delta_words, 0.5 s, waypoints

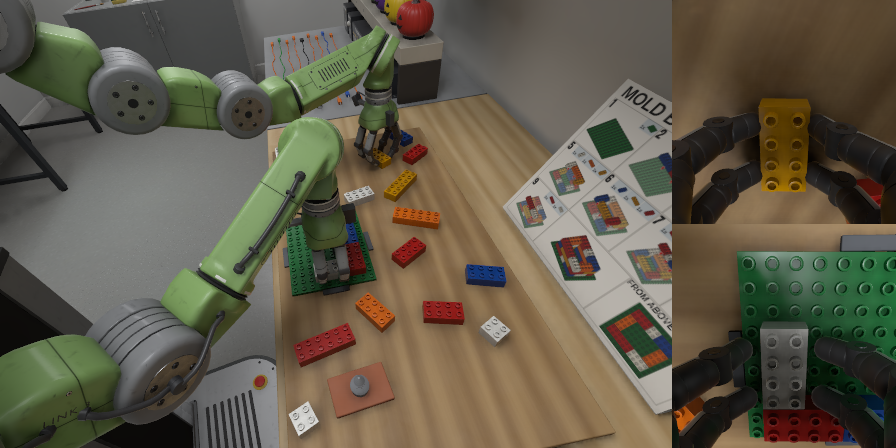R -58 509 391, -1 100 0, -20 0 98, 39, tips 19 -28 146, 18 28 146, -18 27 146, -18 -27 146. L 62 522 742, 0 100 0, 82 0 57, 26, tips 19 21 146, 18 -21 146, -18 -21 147, -18 22 146. Base. Camera 1356, -7 72 69, 100 9 0

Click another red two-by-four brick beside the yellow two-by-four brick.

R right 29 up 15 away 11 ccw 24 open 42t500479501i500521501m500522501r500478501 L left 15 up 25 near 25 ccw 7 close 16t500470485i500541476m500542475r500459477 B500500500
